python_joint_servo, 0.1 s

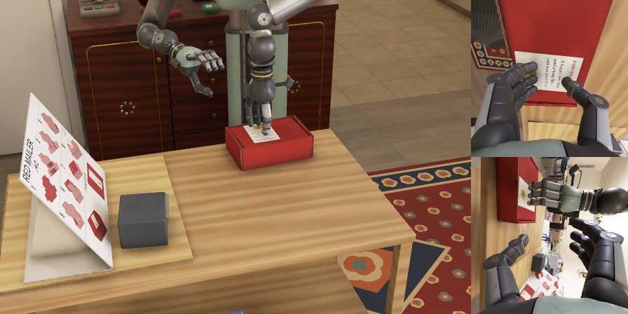R joints -22 25 3 136 -43 -15 29, 455 -95 188, 68 69 -23, 9 23 97, 69, tips 0 -44 145, 23 43 146, 0 43 147, -23 43 146. L joints 97 14 -113 84 -69 9 3, 557 61 97, 0 0 -100, 93 38 0, 39, tips 0 30 145, 23 -27 147, 0 -27 147, -23 -28 147. Torso joints 731. Base. Camera 2144 166 934, -85 -10 -51, -10 99 -2
right.servo_j([-0.379, 0.433, 0.059, 2.376, -0.743, -0.268, 0.504])
right.gripper.move(0.069)
right.move_thumb(0.000, -0.044, 0.145)
right.move_index(0.023, 0.043, 0.146)
right.move_middle(0.000, 0.043, 0.147)
right.move_ring(-0.023, 0.043, 0.146)
left.servo_j([1.695, 0.243, -1.969, 1.473, -1.212, 0.156, 0.050])
left.gripper.move(0.039)
left.move_thumb(0.000, 0.030, 0.145)
left.move_index(0.023, -0.027, 0.147)
left.move_middle(0.000, -0.027, 0.147)
left.move_ring(-0.023, -0.028, 0.147)
torso.move(0.731)
base.move(0.000, 0.000, 0.000)

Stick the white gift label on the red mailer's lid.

right.gripper.move(0.070)
right.move_thumb(0.000, -0.045, 0.145)
right.move_ring(-0.023, 0.043, 0.147)
left.servo_j([1.682, 0.243, -1.967, 1.492, -1.207, 0.139, 0.069])
left.gripper.move(0.040)
left.move_middle(0.000, -0.028, 0.147)
